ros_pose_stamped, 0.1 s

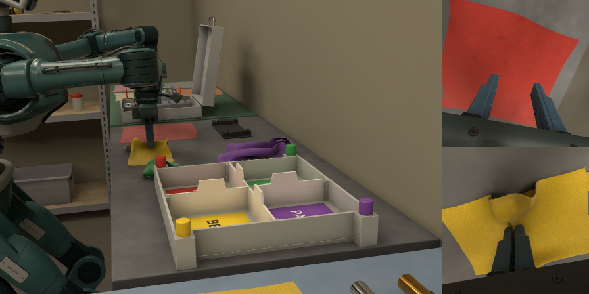R 380 3 33, 0 2 -100, 1 -100 -2, 3. L 403 243 120, -1 0 -100, -100 0 1, 44. Base. Camera 308 -1485 401, 18 95 -25, 98 -19 -4
right_pose: {position: {x: 0.3804, y: 0.0029, z: 0.0335}, orientation: {x: -1.000, y: -0.003, z: 0.000, w: 0.008}}
right_gripper: {position: 0.0025}
left_pose: {position: {x: 0.4028, y: 0.2435, z: 0.1197}, orientation: {x: 0.709, y: -0.706, z: -0.004, w: 0.003}}
left_gripper: {position: 0.0442}
base: {forward: 0.0000, left: 0.0000, turn_left: 0.000}

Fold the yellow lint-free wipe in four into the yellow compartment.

right_pose: {position: {x: 0.3800, y: 0.0027, z: 0.0502}, orientation: {x: -1.000, y: -0.003, z: 0.000, w: 0.008}}
right_gripper: {position: 0.0000}
left_pose: {position: {x: 0.4029, y: 0.2434, z: 0.1194}, orientation: {x: 0.709, y: -0.706, z: -0.004, w: 0.003}}
base: {forward: 0.0000, left: -0.0002, turn_left: 0.000}
